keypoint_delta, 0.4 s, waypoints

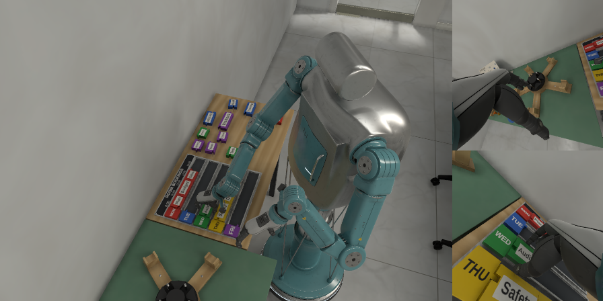R -110 1419 916, 0 100 0, -94 1 34, 37, tips 14 12 124, 14 82 126, 7 45 63. L 80 1127 615, 0 100 0, 96 0 29, 96, tips 15 12 123, 21 -106 124, 4 -106 125. Base. Camera 1450, -1 75 66, 100 2 0

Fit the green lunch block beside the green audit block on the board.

R498467540494501501502501497t501500500i501500500m500499506 L500499500 B500500500
